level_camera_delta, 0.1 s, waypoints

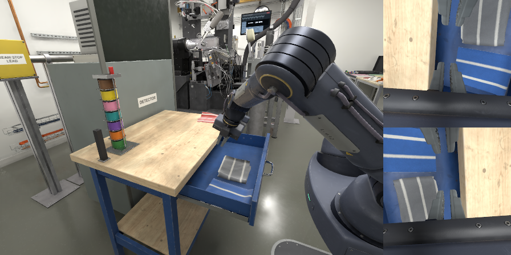R 154 346 759, -43 90 -6, -83 -37 41, 10. L 115 345 683, -22 90 38, 83 38 -41, 10. Base. Camera 1247, -1 37 93, 100 3 0

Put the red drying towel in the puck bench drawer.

R500500499500500500500 L500500499500500500501 B500457501
